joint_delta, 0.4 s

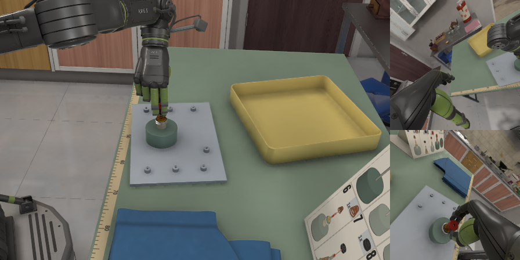R joints 112 29 -121 82 98 -108 157, 502 -273 104, 1 0 -100, -38 -92 -1, 18, tips 13 29 124, 24 63 125, 6 62 124, -10 41 58, -21 40 53. L joints 122 25 -80 105 88 -99 80, 425 37 321, 0 0 -100, -100 0 0, 96, tips 15 12 123, 21 -106 124, 4 -106 125, -13 -107 122, -28 -104 102. Torso joints 298. Base. Camera 242 -1106 674, 31 75 -59, 93 -36 4

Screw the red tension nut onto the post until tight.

R487475483421577482591485t506527490i497486495m500488495r500500498l500501498 L500500500499500500500500
